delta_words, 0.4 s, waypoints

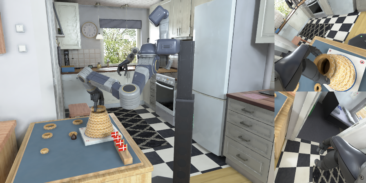R -133 257 1805, -1 100 0, -100 -1 8, 23, tips 15 28 124, 24 66 125, 6 65 125, -10 40 66, -22 39 60. L -233 357 1151, 0 100 0, -18 0 -98, 81, tips 15 5 125, 24 -92 127, 6 -91 125, -10 -43 56, -22 -42 51. Base. Camera 547, 0 22 97, 100 1 0

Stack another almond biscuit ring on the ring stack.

R right 0 close 1t500500500i500500500m500500500r500500499l500500500 L down 2 tipaway 0 close 15t500488502i500503500m500509499r500500500l500500500 B500500500
